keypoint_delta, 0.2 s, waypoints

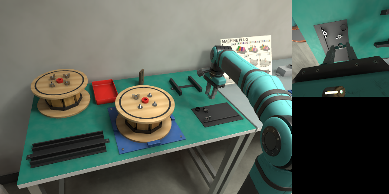R 365 607 858, 1 100 0, -37 0 93, 35. Camera 728, 3 60 80, 100 -5 0

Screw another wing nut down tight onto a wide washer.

R463483484488501534506500465
